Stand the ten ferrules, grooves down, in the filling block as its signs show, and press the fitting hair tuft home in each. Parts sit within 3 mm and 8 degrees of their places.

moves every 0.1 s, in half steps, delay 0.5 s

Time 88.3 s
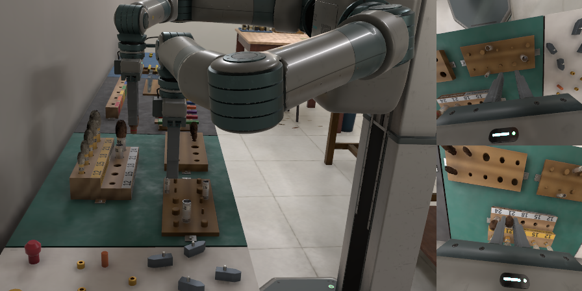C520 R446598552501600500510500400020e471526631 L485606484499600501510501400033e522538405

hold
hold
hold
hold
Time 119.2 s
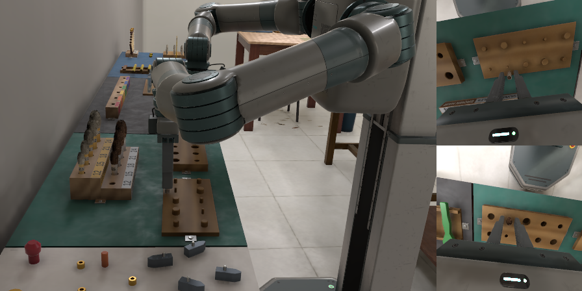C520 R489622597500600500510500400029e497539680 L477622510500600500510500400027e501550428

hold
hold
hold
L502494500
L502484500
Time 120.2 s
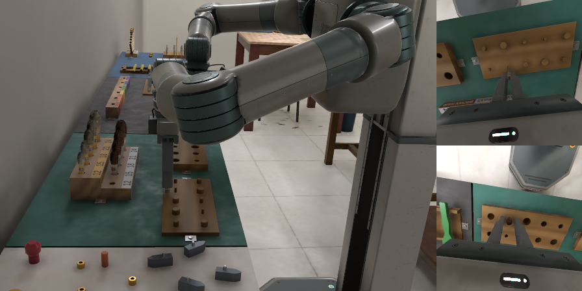C520 R488622597500600500510500400029e497540680 L477622509500600500510500400011e501549428

L406462495
L389478494
L381490494
L389504494
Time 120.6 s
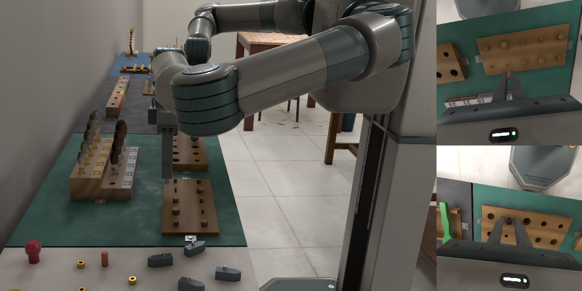C520 R488622597500600500510500400029e497540680 L476616509500600500510500400011e501546428

L406514495
L432524496
L461528497
L483524497
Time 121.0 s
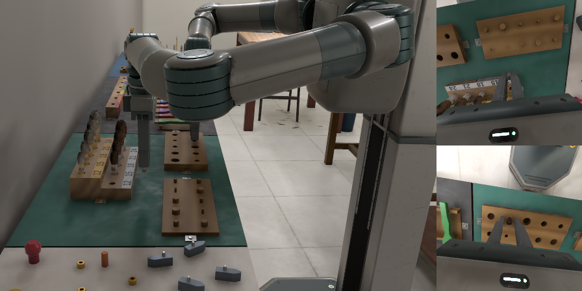C520 R488622597500600500510500400029e497540680 L458610509501600500510500400011e497541433

hold
L502504500500500502500
L502500500
hold
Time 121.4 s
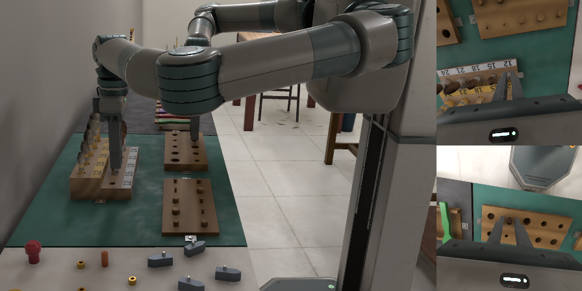C520 R488622597500600500510500400029e497540680 L446612508501600500510500400011e494541438

hold
L500506498
L500514498
L500518498
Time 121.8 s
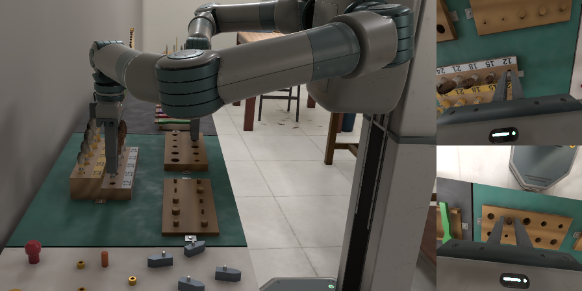C520 R488622597500600500510500400029e497540680 L445615508500600500510500400011e494543439

L500518500
L502516500
L502516500
hold
hold
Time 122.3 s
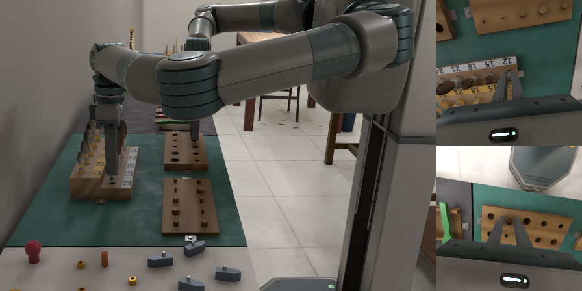C520 R488622597500600500510500400029e497540680 L444616508500600500510500400011e494544439

hold
hold
L502506500
L502514500
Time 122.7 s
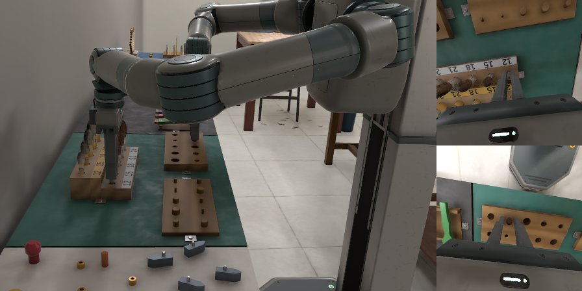C520 R488622597500600500510500400029e497540680 L444619508500600500510500400011e494545439

L502514500
hold
hold
hold
R502498498500500500471 L502500500500500500513
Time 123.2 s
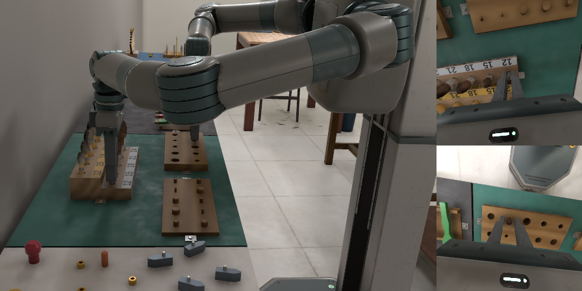C520 R488622597500600500510500400029e497540680 L444621508500600500510500400011e494546439

hold
hold
R502498500
R502494500 L502494498
R502486500 L502488498
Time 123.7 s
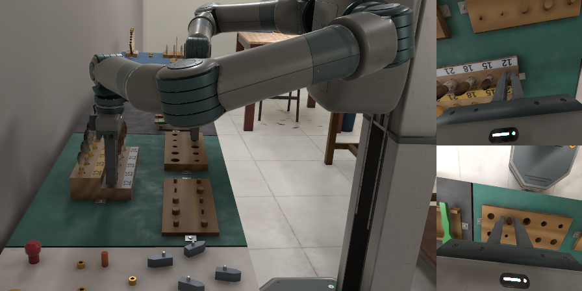C520 R488622597500600500510500400029e497540680 L444622508500600500510500400011e494547439

R502472500 L502476498
R502456500 L502464500
R495444483 L506454497500500500516
R481442455 L511450494
